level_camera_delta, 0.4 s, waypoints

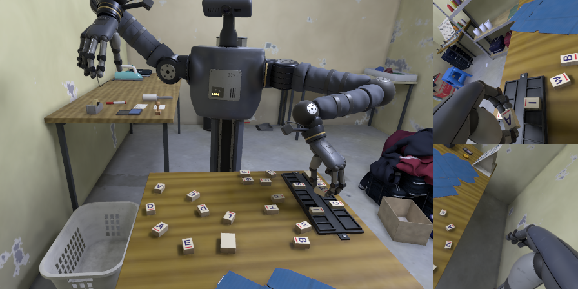R -284 98 749, 0 100 0, -14 0 -99, 96, tips 15 -12 123, 21 106 124, 4 106 125, -13 107 122, -28 104 102. L 315 399 675, 0 100 0, -61 0 79, 31, tips 15 -23 124, 24 -69 125, 6 -69 126, -10 -43 57, -22 -41 53. Base. Camera 465, 1 38 93, 100 -3 0

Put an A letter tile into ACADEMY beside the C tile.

R501500500 L518500502501464500485t501491498i499504499m500504499r500500500l500500500 B500500500
